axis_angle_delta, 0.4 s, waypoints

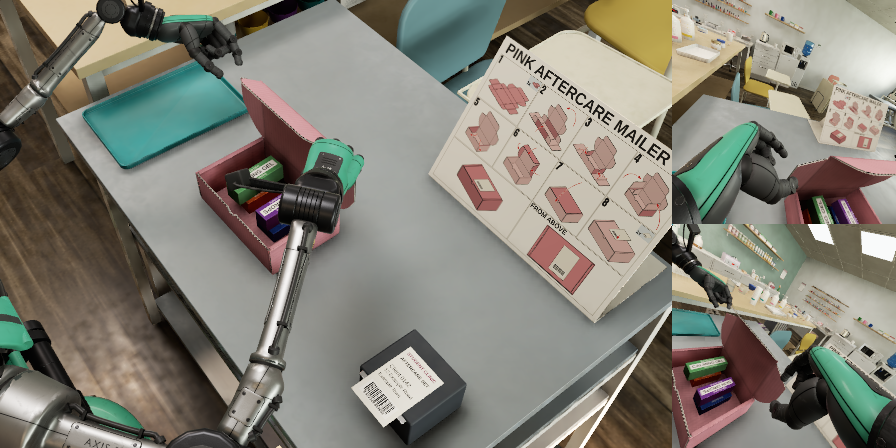R 594 -150 1063, 21 33 -92, 76 54 37, 19, tips 15 23 124, 15 70 125, 7 43 74, -10 41 66, -21 40 59. L 648 217 1021, 14 -83 -54, -98 -18 1, 18, tips 15 -23 125, 16 -69 125, 6 -44 74, -10 -40 66, -22 -39 60. Base. Camera 159 -770 1895, 38 50 -78, 80 -60 0

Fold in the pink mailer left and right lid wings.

right position: 4.0 -1.0 -2.6; rotation: 0.68 0.58 -0.45 34.5; thumb: 0.0 0.0 0.0; index: 0.0 0.0 0.0; middle: 0.0 0.0 0.0; ring: 0.0 0.0 -0.1; little: 0.0 0.0 -0.1
left position: 0.0 0.0 -0.1; gripper: 1.8; thumb: 0.0 0.1 0.0; index: 0.0 0.0 0.0; middle: 0.0 0.0 0.0; ring: 0.0 0.0 0.0; little: 0.1 0.0 0.0
base: 0.0 0.0 0.0
